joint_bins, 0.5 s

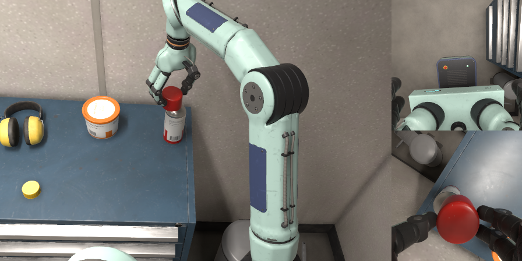R joints 42 6 -21 78 -35 93 -120, 271 -734 211, 0 0 -100, 87 50 0, 53, tips 0 -38 176, 15 37 177, -15 37 178. L joints -54 14 -3 86 -51 116 102, 368 -15 358, 0 0 -100, 0 -100 0, 152, tips 0 92 177, 15 -91 178, -15 -91 178. Torso joints 538. Camera 328 93 1000, -11 -65 -75, -99 4 12

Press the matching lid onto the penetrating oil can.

133 130 125 124 131 129 119 67 128 128 128 128 128 128 128 128 128 128 128 128 128 128 128 128 255 128 128 128 128 128 128 128 128 128 128
